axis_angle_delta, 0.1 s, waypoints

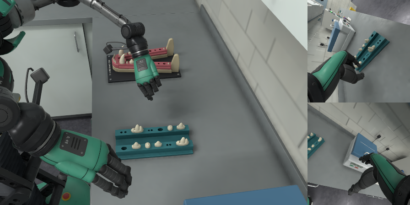R 427 -278 323, 0 0 -100, 100 0 0, 96, tips 15 -12 123, 21 106 124, 4 106 125, -13 107 122, -28 104 102. L 515 167 122, 34 4 -94, -11 99 0, 11, tips 15 -29 125, 15 -65 126, 7 -43 74, -10 -41 66, -22 -39 59. Camera 537 -549 800, -1 70 -71, 100 4 3

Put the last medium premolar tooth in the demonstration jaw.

right position: 0.0 -0.1 0.0
left position: 1.8 -7.8 -0.6; rotation: 0.01 -0.05 1.00 1.5; gripper: 1.2; thumb: -0.1 0.1 0.0; index: 0.0 0.0 0.0; middle: 0.0 0.0 0.0; ring: 0.0 0.0 0.0; little: 0.0 0.0 -0.1
